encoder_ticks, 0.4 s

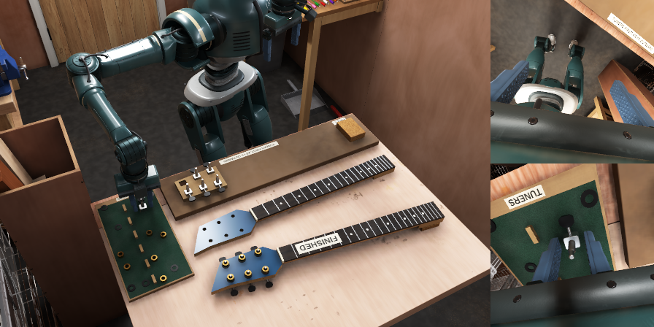R joints 76 105 -87 96 -88 79 16, 281 -599 992, -1 0 -100, 41 91 -1, 32. L joints 117 5 -75 100 -60 101 -79, 284 -52 1245, 0 0 -100, 0 -100 0, 110. Torso joints 465. Base. Camera 1083 -1002 2036, -49 49 -72, 71 71 0
2908,3238,1064,3142,1049,2952,2228,32,3379,2109,1197,3185,1366,3198,1153,110,465,0,0,2048

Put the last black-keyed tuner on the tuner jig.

2905,3238,1062,3142,1049,2947,2228,14,3379,2109,1197,3185,1366,3198,1153,110,465,0,0,2048
